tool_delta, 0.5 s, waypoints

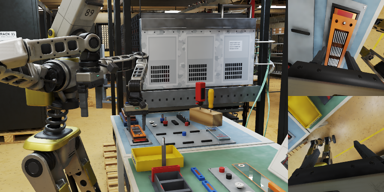R -170 194 884, 0 100 0, -21 0 -98, 110. L -44 392 1319, 0 100 1, -98 0 -18, 59. Base. Camera 424, 0 17 98, 100 2 0

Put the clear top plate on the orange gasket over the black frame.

R500500500 L499500492500500500508 B500500500
